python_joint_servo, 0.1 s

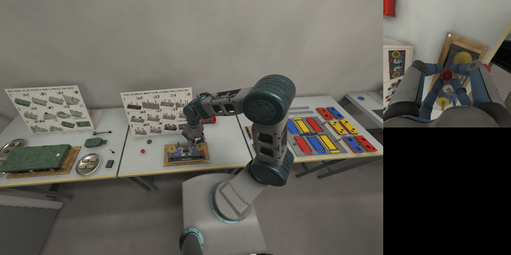R joints 57 -105 21 115 0 44 -107, 386 123 96, 0 0 -100, -91 42 0, 32, tips 0 -26 158, 26 0 158, 0 26 157, -25 0 157. Torso joints 573. Base. Camera 12 158 755, 58 -4 -82, -7 -100 0
arm.servo_j([0.992, -1.830, 0.363, 2.006, -0.001, 0.774, -1.868])
arm.gripper.move(0.032)
arm.move_thumb(0.000, -0.026, 0.158)
arm.move_index(0.026, 0.000, 0.158)
arm.move_middle(0.000, 0.026, 0.157)
arm.move_ring(-0.025, 0.000, 0.157)
torso.move(0.573)
base.move(0.000, 0.000, 0.000)

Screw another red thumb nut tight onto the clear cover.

arm.servo_j([0.947, -1.790, 0.340, 2.042, -0.001, 0.761, -2.404])
arm.gripper.move(0.024)
arm.move_thumb(0.000, -0.021, 0.158)
arm.move_index(0.021, 0.000, 0.158)
arm.move_middle(0.000, 0.022, 0.157)
arm.move_ring(-0.021, 0.000, 0.157)
